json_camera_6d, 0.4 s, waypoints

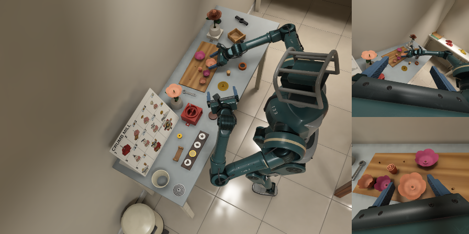R 233 -365 1926, -67 22 71, 13 -90 41, 85. L 214 -118 1369, 2 -67 74, 96 -19 -20, 110. Base. Camera 1635, -15 -44 -89
{"right": {"position": [0.233, -0.365, 1.926], "rotation": [-0.732, -0.368, -0.573, 0.134, -0.903, 0.409], "gripper": 0.085}, "left": {"position": [0.214, -0.118, 1.369], "rotation": [-0.279, -0.719, -0.637, 0.960, -0.195, -0.201], "gripper": 0.110}, "base": [0.000, 0.000, 0.000]}

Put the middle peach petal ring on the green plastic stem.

{"right": {"position": [0.233, -0.365, 1.926], "rotation": [-0.733, -0.368, -0.572, 0.133, -0.902, 0.410], "gripper": 0.069}, "left": {"position": [0.214, -0.118, 1.369], "rotation": [-0.279, -0.719, -0.637, 0.960, -0.195, -0.201], "gripper": 0.110}, "base": [0.000, 0.000, 0.000]}
